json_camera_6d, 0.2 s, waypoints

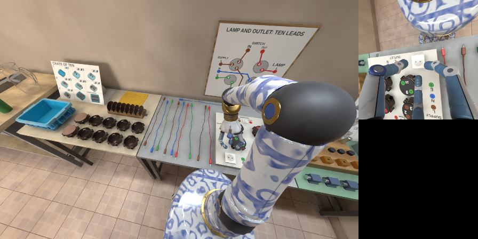R 257 128 602, 17 89 43, -60 -25 76, 37, tips 0 -33 147, 20 11 147, -20 12 147. Base. Head 12 52. Camera 716, 0 -62 -78
{"arm": {"position": [0.257, 0.128, 0.602], "rotation": [-0.786, 0.382, -0.486, -0.595, -0.254, 0.762], "gripper": 0.037, "thumb": [0.000, -0.033, 0.147], "index": [0.020, 0.011, 0.147], "middle": [-0.020, 0.012, 0.147]}, "base": [0.000, 0.000, 0.000], "head": [0.202, 0.900]}

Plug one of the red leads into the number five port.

{"arm": {"position": [0.233, 0.137, 0.620], "rotation": [-0.841, 0.343, -0.419, -0.509, -0.238, 0.827], "gripper": 0.026, "thumb": [0.000, -0.022, 0.147], "index": [0.019, 0.010, 0.147], "middle": [-0.018, 0.010, 0.147]}, "base": [0.000, 0.000, 0.000], "head": [0.202, 0.900]}
